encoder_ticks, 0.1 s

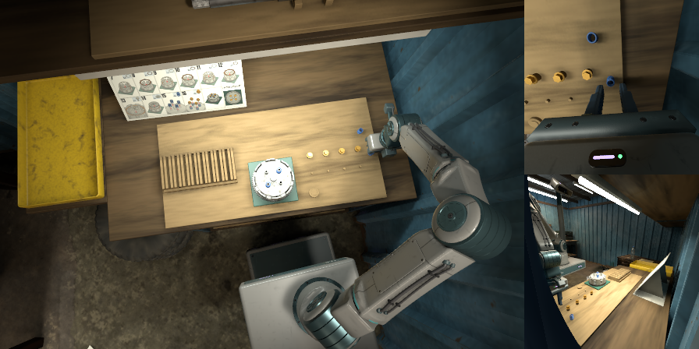R joints 61 45 33 102 -34 44 -4, 477 -306 66, 0 0 -100, -9 -100 0, 27. Torso joints 565. Base. Camera 284 122 1128, 18 -5 -98, -23 -97 0
2737,2558,2427,3211,1656,2543,2005,27,565,0,0,2048

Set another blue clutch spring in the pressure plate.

2728,2569,2418,3210,1650,2532,2012,27,565,0,0,2048
